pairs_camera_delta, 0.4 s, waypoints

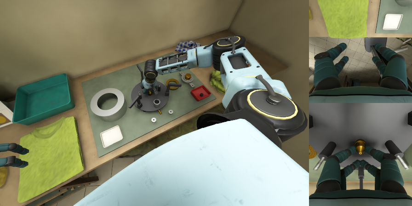R -38 -88 740, -10 33 94, -90 38 -23, 16, tips 19 -16 131, 19 16 131, -19 6 128, -19 -6 128. L -407 170 307, 2 50 87, 89 -41 22, 62, tips 19 39 131, 19 -39 131, -19 -39 131, -19 39 131. Base. Head -34 59. Camera 665, 0 -51 -86

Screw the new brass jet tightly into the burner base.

R: position x=+17 y=+2 z=-2 rotation rx=+0.0 ry=+31.9 rz=+53.0 grip=-15 thumb thumb_x=+0 thumb_y=+10 thumb_z=-4 index index_x=+0 index_y=-13 index_z=-5 middle middle_x=+0 middle_y=-3 middle_z=-2 ring ring_x=+0 ring_y=+3 ring_z=-2 | L: position x=+0 y=+0 z=+0 rotation rx=+0.0 ry=+0.0 rz=+0.0 grip=+1 thumb thumb_x=+0 thumb_y=+0 thumb_z=+0 index index_x=+0 index_y=+0 index_z=+0 middle middle_x=+0 middle_y=+0 middle_z=+0 ring ring_x=+0 ring_y=+0 ring_z=+0 | base forward=+0 left=+0 turn_left=+0.0
